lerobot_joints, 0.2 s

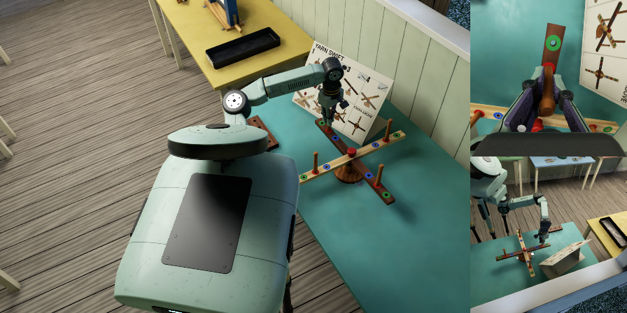R joints -20 112 82 89 68 98 61, 692 -247 164, 0 0 -100, 73 -69 0, 12. Torso joints 589. Base. Camera -476 -281 1317, 61 24 -75, 22 -97 -14
{"j1.pos": -19.7, "j2.pos": 111.5, "j3.pos": 81.7, "j4.pos": 88.5, "j5.pos": 68.5, "j6.pos": 98.3, "j7.pos": 61.4, "grip.pos": 10, "t1.pos": 589.5, "forward.pos": 0.0, "left.pos": 0.0, "turn_left.pos": 0.0}

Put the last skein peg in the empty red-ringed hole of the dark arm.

{"j1.pos": -19.7, "j2.pos": 111.5, "j3.pos": 81.7, "j4.pos": 88.5, "j5.pos": 68.4, "j6.pos": 98.3, "j7.pos": 61.4, "grip.pos": 27, "t1.pos": 589.5, "forward.pos": 0.1, "left.pos": 0.1, "turn_left.pos": 0.0}
